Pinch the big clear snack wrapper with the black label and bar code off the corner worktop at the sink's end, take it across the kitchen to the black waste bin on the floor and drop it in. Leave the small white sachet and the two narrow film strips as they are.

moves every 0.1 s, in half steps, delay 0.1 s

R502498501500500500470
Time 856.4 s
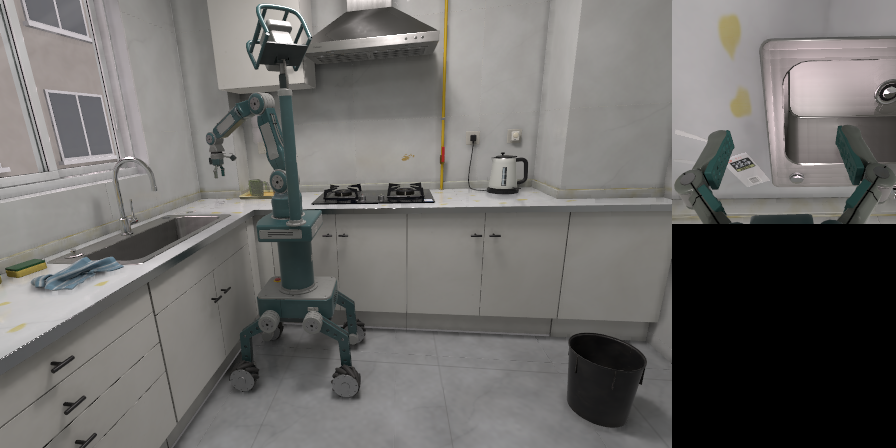C515 R343555715501600500487500401070

R490500503502506501500
R473506510502512504500
R453514518502522504500
R436522526504530505500
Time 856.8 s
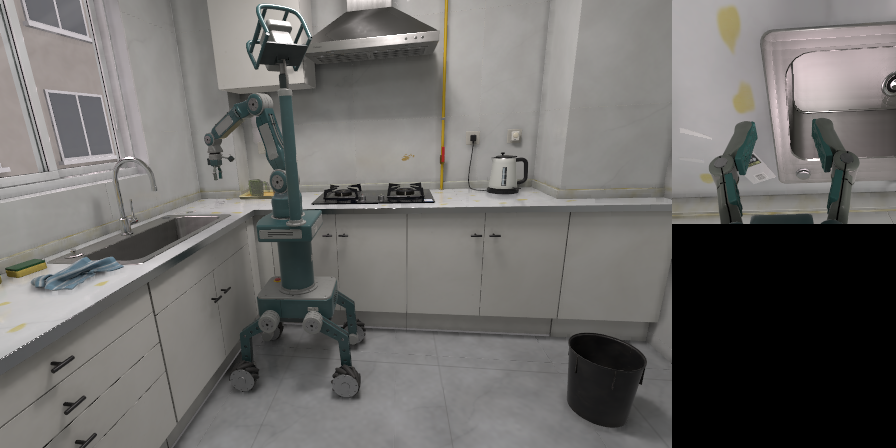C515 R339556717499600501481501402040

R426524529505534506500
R423526529505536506500
R425528530505536506500
R425528530505536506500
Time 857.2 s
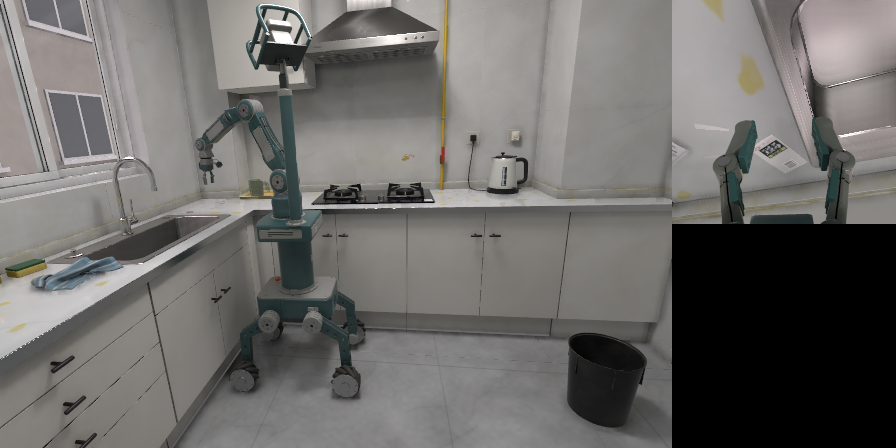C515 R320563724496600506454503411040

R427528531506534509500
R427530531506534509500
R428532533505536506500
R429534531505536506500
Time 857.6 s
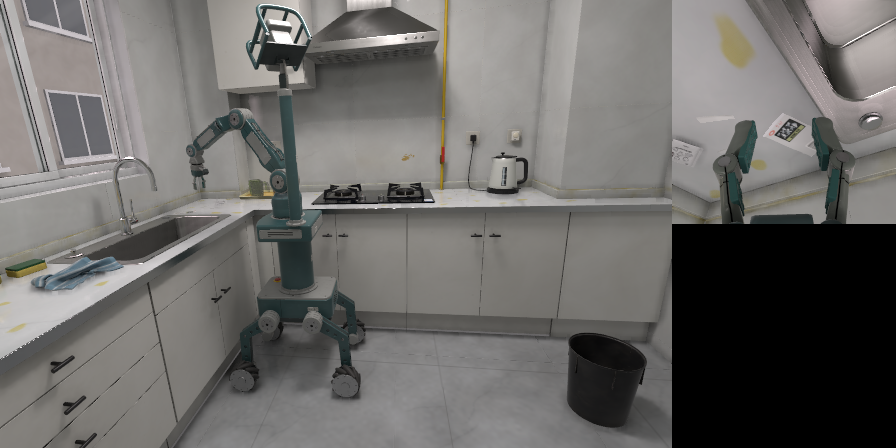C515 R304571730494599511432504427040

R431536532507536507500
R431536532507534507500
R433540533505534506500
R437544534504536508500
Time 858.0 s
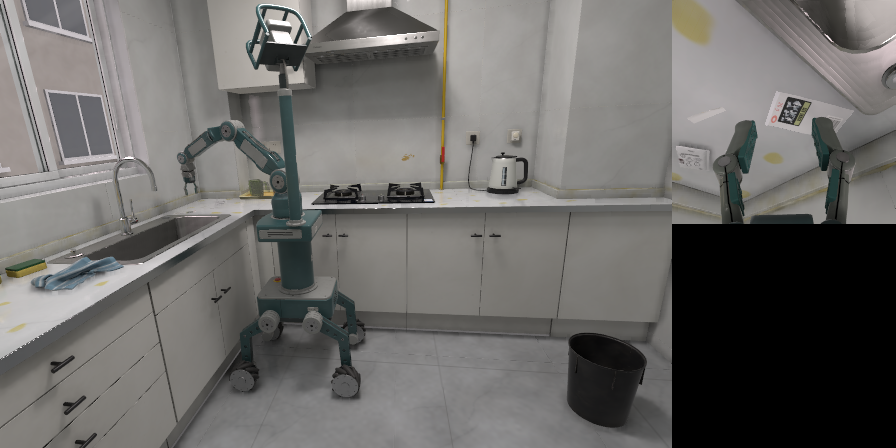C515 R289579737493598517415503447040

R440548536506536509500
R445552537507534507500
R454552534505528506500
R465548529502518504500
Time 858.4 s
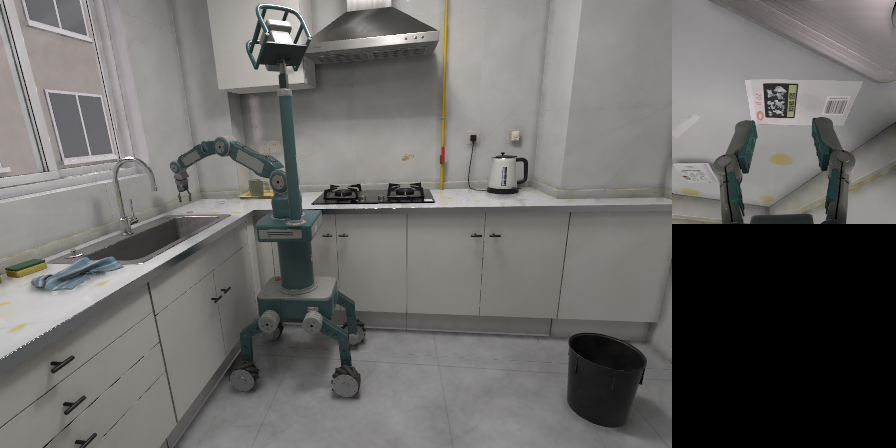C515 R278590744494597522405501468040

R477540526502510501500
R487534518
R494522513
R497514508
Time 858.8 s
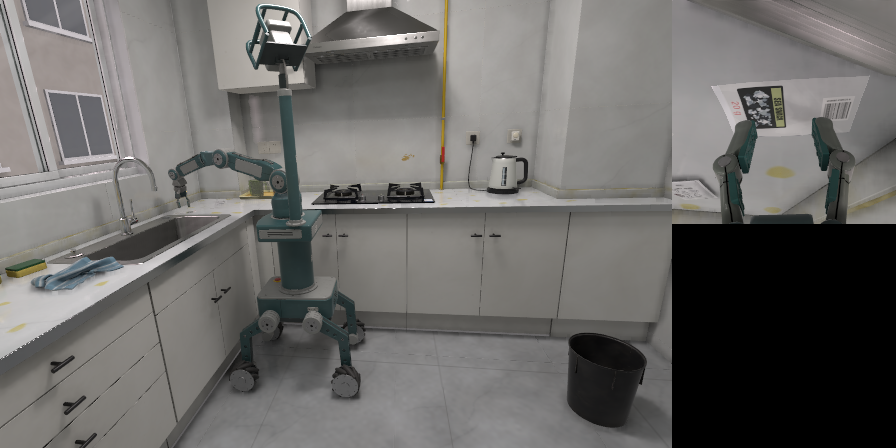C515 R273599749495597523403501474040

R500506503
hold
hold
hold
hold
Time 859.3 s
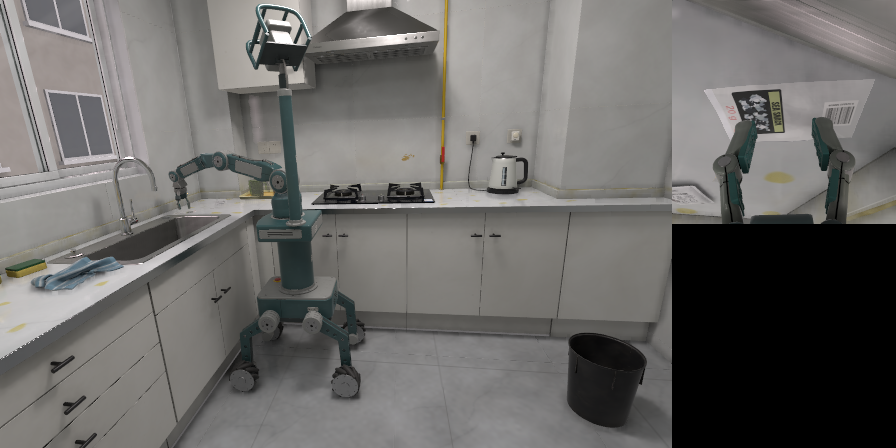C515 R273600749494597523404501474040

hold
R503494500
R503492500
hold
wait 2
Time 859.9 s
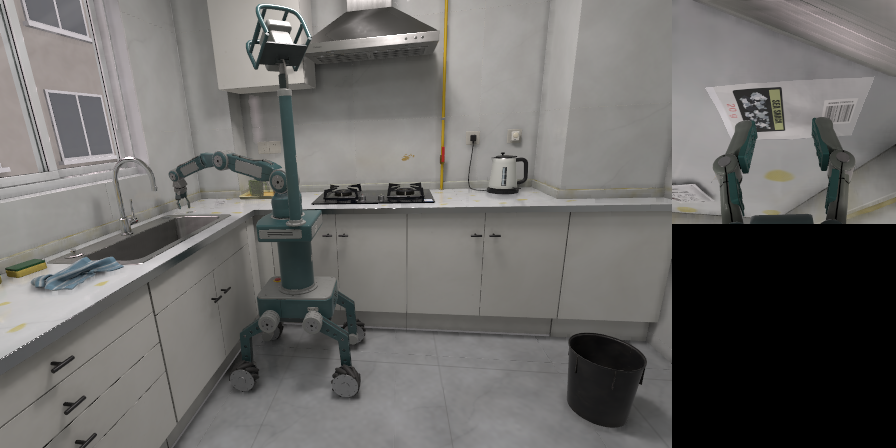C515 R273600749494597523404501474040

R503500500
R503502502
R502504504
R501504506
R502506504499498502500
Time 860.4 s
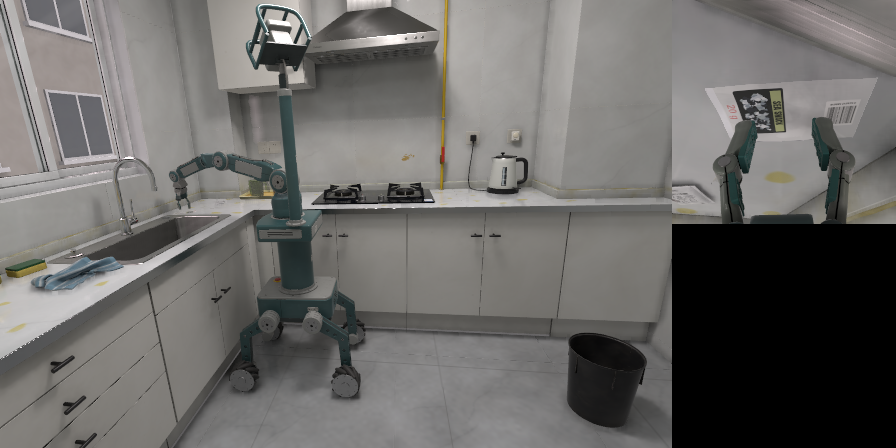C515 R273601750494597523404501474040

R502506504
R501504506
R503506507
R504506505
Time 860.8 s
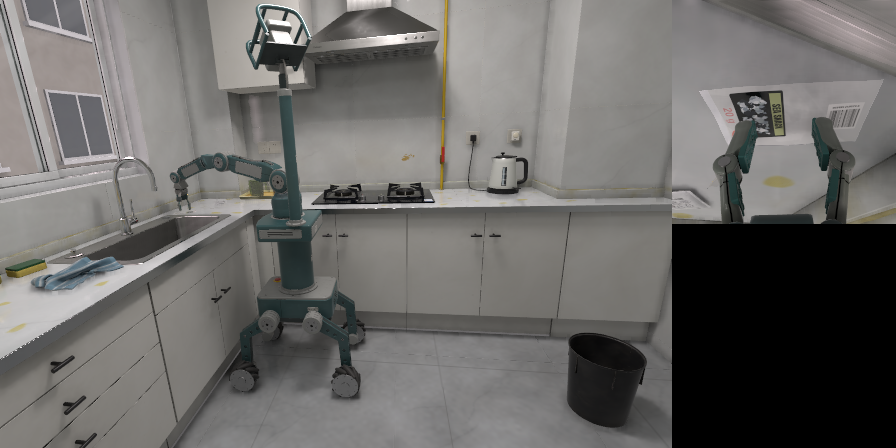C515 R273603751493597522404500473040

R502504504
R502506504
R502508501
R503508500
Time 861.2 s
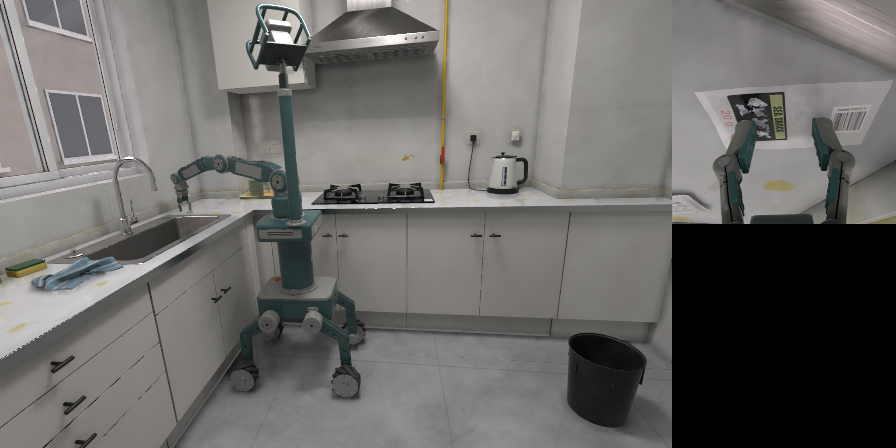C515 R273605752493597522404500473040

R501508498
R503508500
R503508500
R503496500
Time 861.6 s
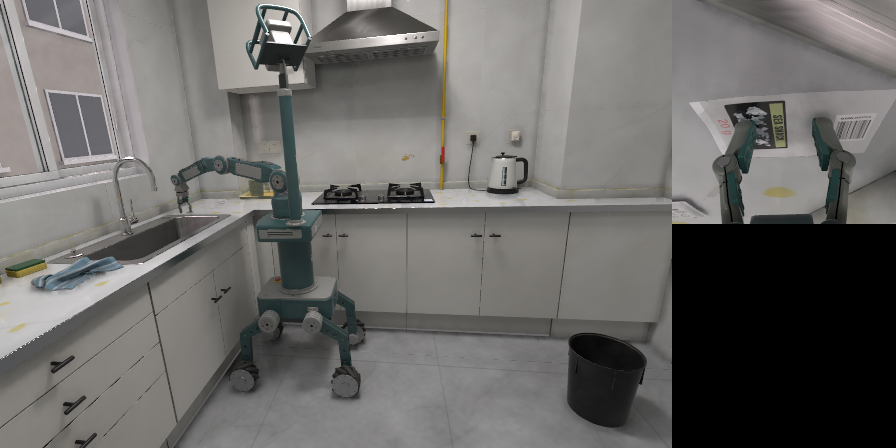C515 R273607752493597523404500473040

hold
hold
hold
hold
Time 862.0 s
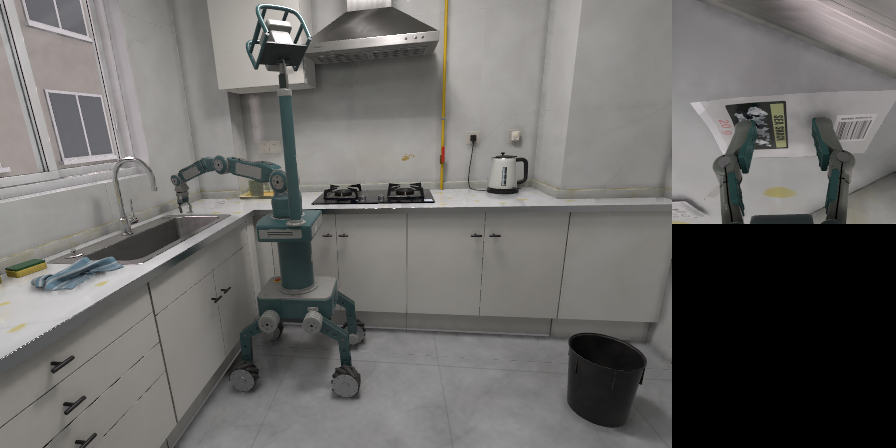C515 R273606752494597522404500473040

hold
R501498498500500500490
R501500498500500500490
R501500498500500500490
R503502500500500500490
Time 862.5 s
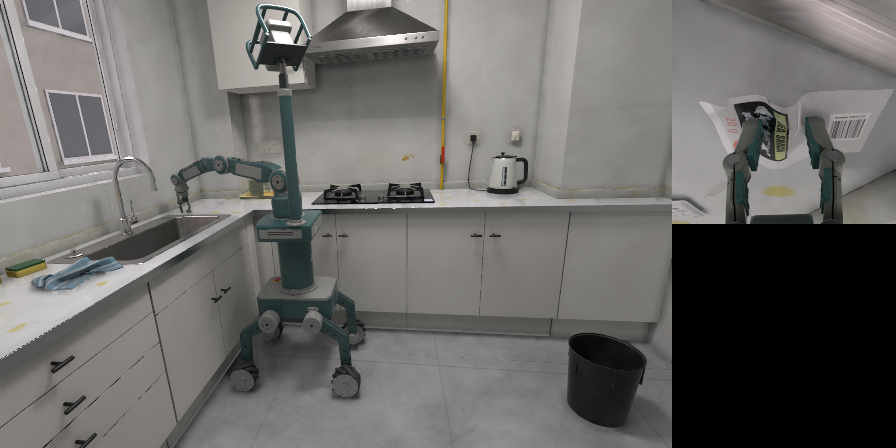C515 R273606752494597523404500473029

R503502500500500500490
R503502500500500500490
R503502500499500502491
R503498500499500502493
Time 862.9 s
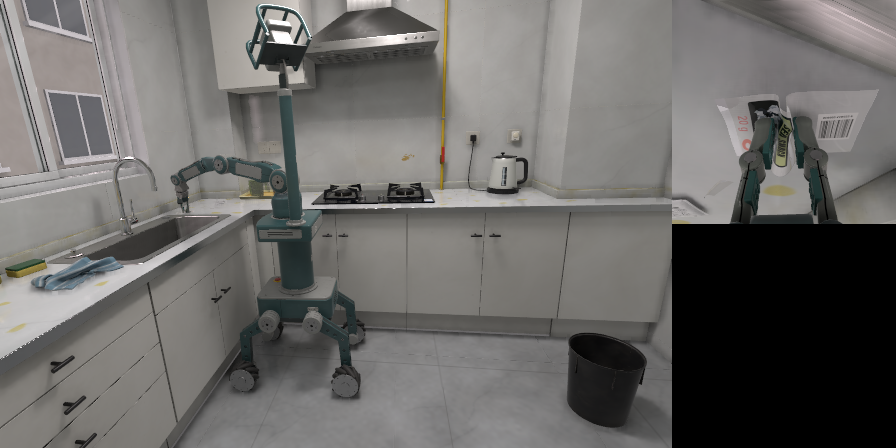C515 R273606752493597523404500473011

R508484499498496499495
R514462498497492498500
R524438497497488498500
R538424495495484497500
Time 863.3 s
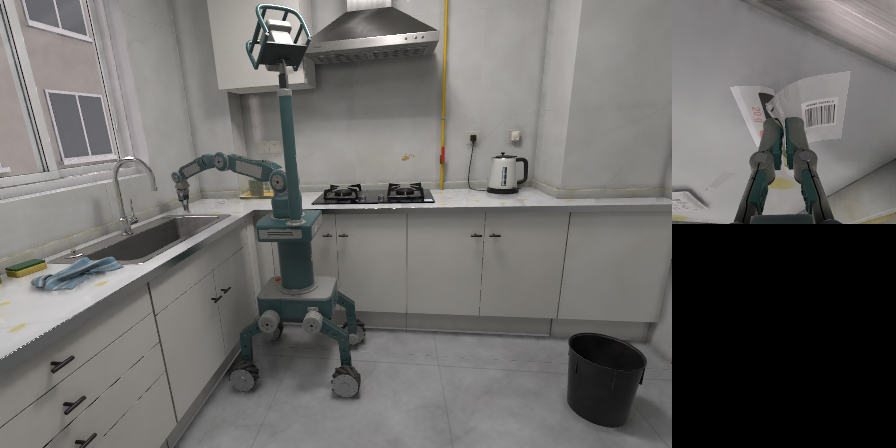C515 R275600752493598520405500468002

R555416492493480495500
R570416491492478494500
R583424490492476494500
R591436488492478494500
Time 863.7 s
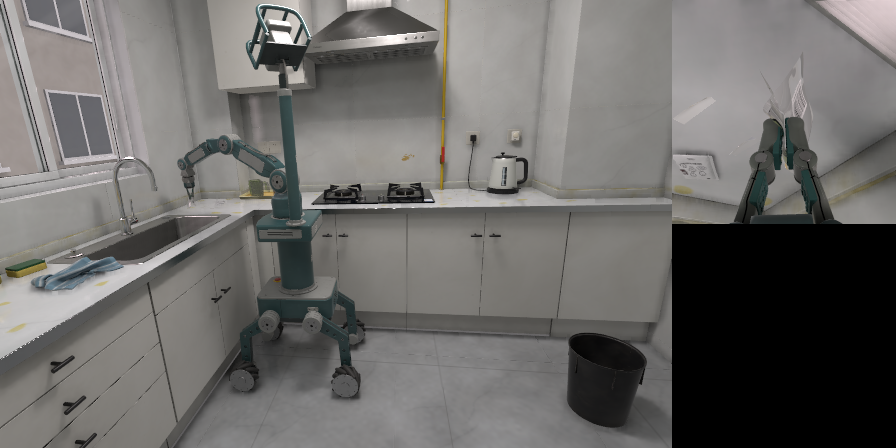C515 R287584751494599515411501455002

R600448487492478494500
R604458488492476494500
R608468486492476494500
R610474487492478494500
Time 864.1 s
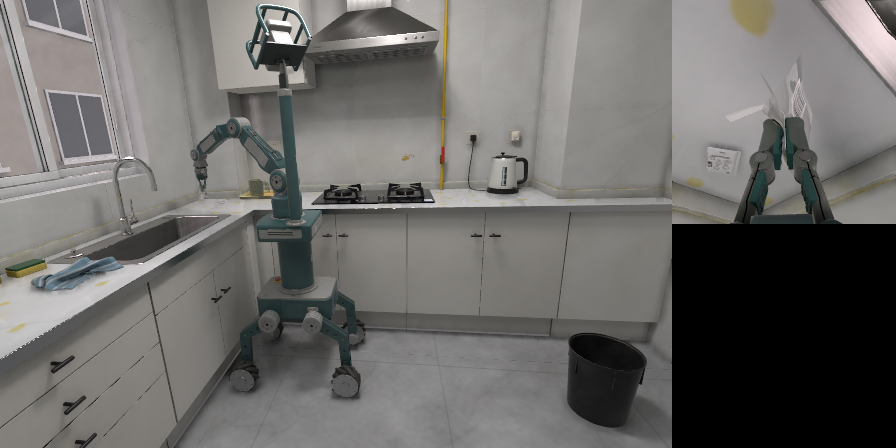C515 R308574748495600508420501440002

R610482487493478493500
R610488487495478494500
R599492489493480495500
R583494490493482495500
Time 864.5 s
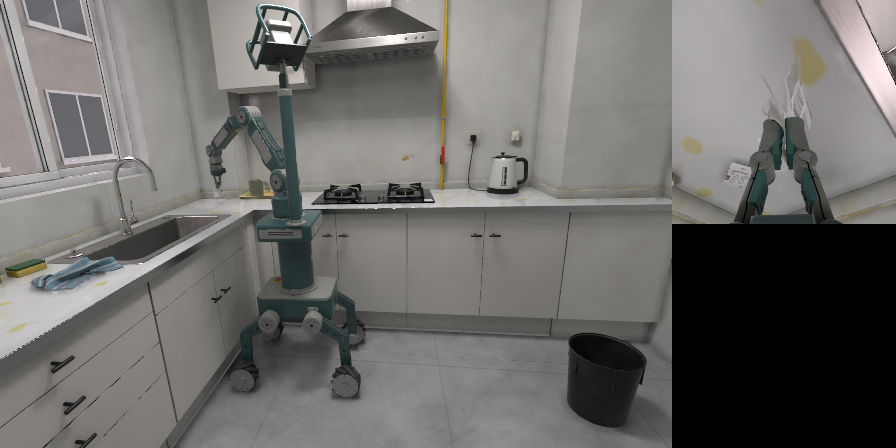C515 R331571745498600503431501428002

R562498492496486495500
R545498495498492496500
R524498497497496498500
R510498500498498499500
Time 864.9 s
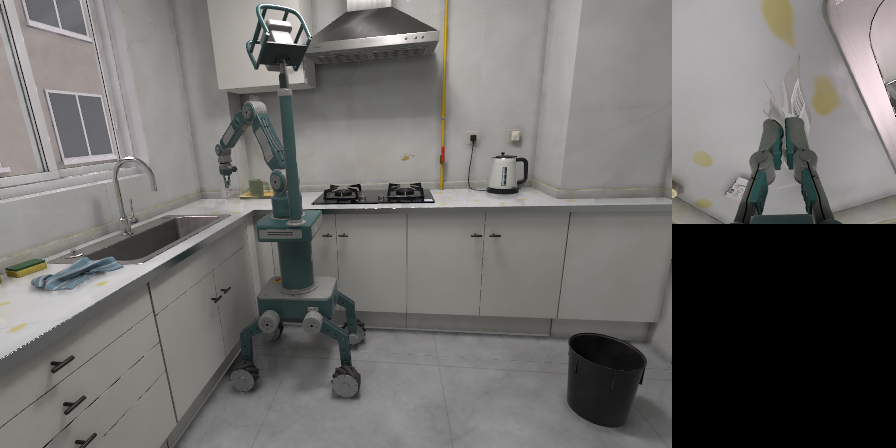C515 R343571744500600500438500422002

hold
hold
E498501
E485506
E459516
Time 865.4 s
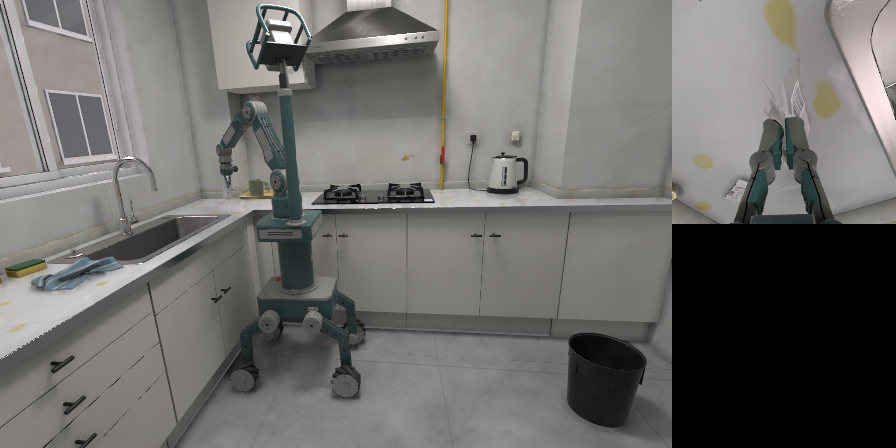C515 R343571744500600500438500422002

E427528
E395541
E369551
E353558
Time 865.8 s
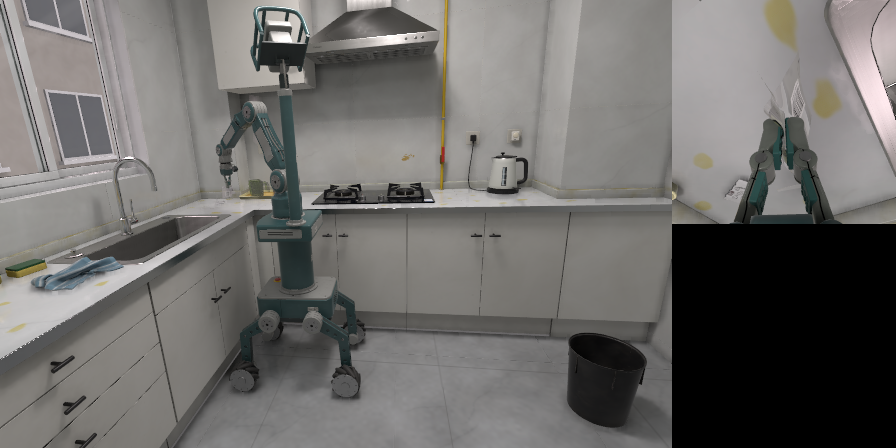C515 R343571744500600500438500422002

E348559
E354557
E370550
E397540
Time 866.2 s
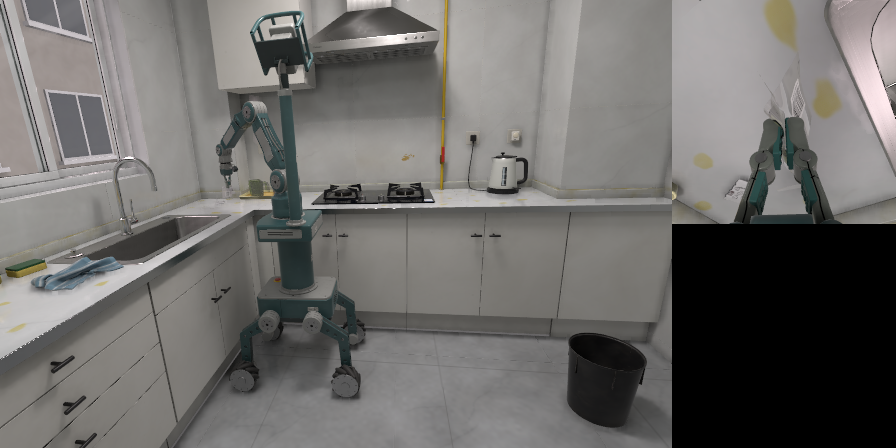C515 R343571744500600500438500422002

E431527
hold
hold
hold
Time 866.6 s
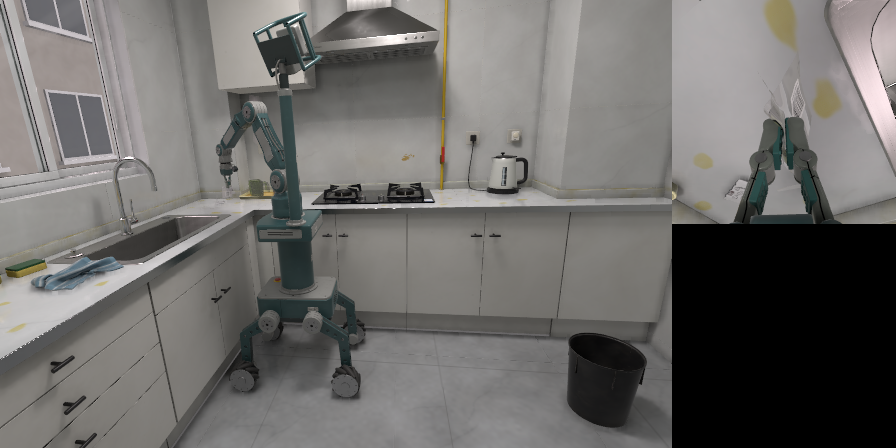C515 R343571744500600500438500422002

hold
hold
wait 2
B498500499
B492502496
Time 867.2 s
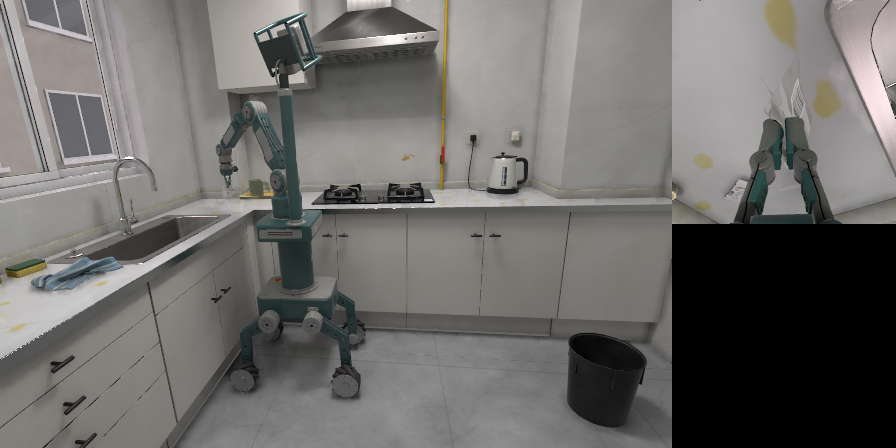C515 R343571744500600500438500422002

R502496499 B482504492
B472507487
B464509483
B456511479
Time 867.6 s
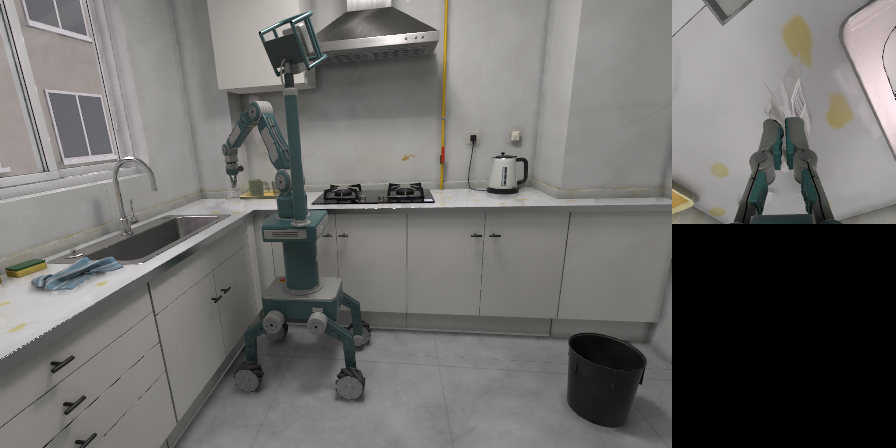C515 R356571744500600500435500424002

B449513476
B443515473
B440516471
B436517469
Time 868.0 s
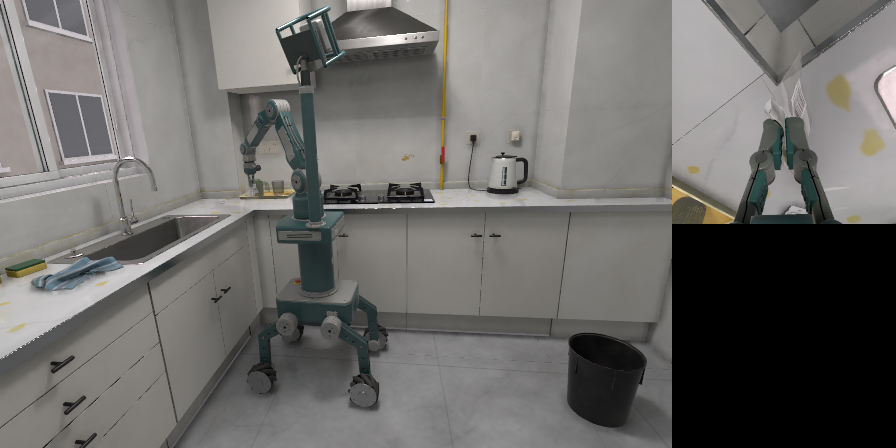C515 R381571741500600500430500428002

B433517468
B432518467
B433518467
B435517468
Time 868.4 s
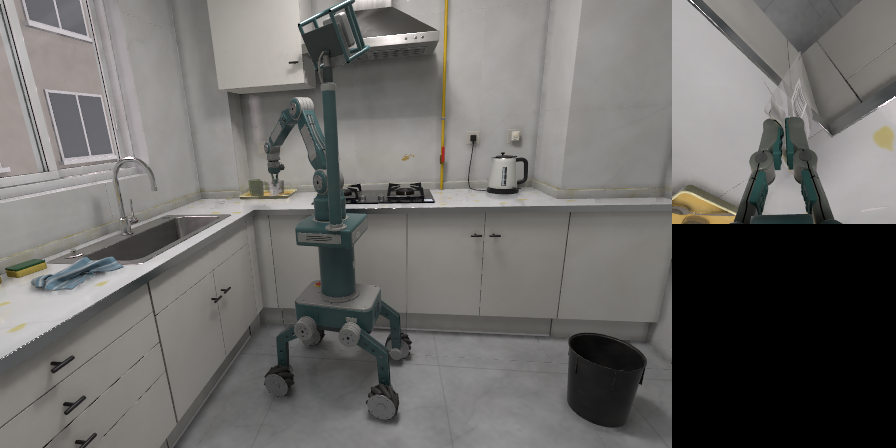C515 R421571734500600499423500437002

B438516470
B442515472
B447513475
B455511478
